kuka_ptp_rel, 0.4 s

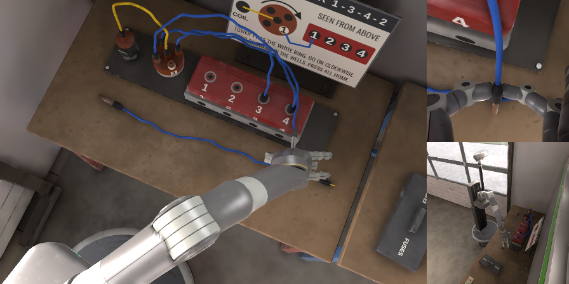R joints 21 55 -1 85 20 27 12, 739 -222 46, 36 3 -93, 41 -90 13, 10, tips 0 -19 156, 30 107 171, 0 14 159, -30 107 170. Torso joints 802. Base. Camera 360 -190 1507, 19 13 -97, 58 -81 0

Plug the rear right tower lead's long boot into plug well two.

PTP_REL {A1 -0.15, A2 -5.49, A3 0.40, A4 5.15, A5 3.02, A6 -4.34, A7 2.54}
GRIP(0.0)
SET_index({index_x 0.0, index_y -1.9, index_z 1.4})
SET_ring({ring_x 0.0, ring_y -5.1, ring_z 2.4})
